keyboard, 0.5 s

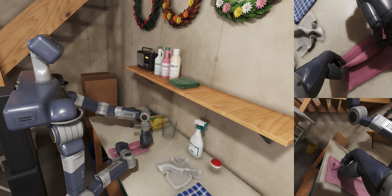R -166 758 916, -21 82 54, -30 -58 76, 0, tips 15 46 121, 21 60 125, 4 58 126, -12 53 121, -28 55 109. L -11 756 1003, -25 85 46, -42 -53 74, 0, tips 19 -46 122, 24 -61 126, 3 -53 124, -12 -51 122, -28 -53 109. Base. Camera 794, 1 37 93, 100 -3 0

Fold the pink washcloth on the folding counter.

R> d1 r4 s2 z15 thumb -4 -41 16 index 1 25 8 middle -1 17 5 ring 0 12 0 little 0 11 0 L> d2 r3 s2 z12 thumb -5 42 16 index 0 -25 8 middle 0 -17 4 ring 0 -13 0 little 0 -12 0
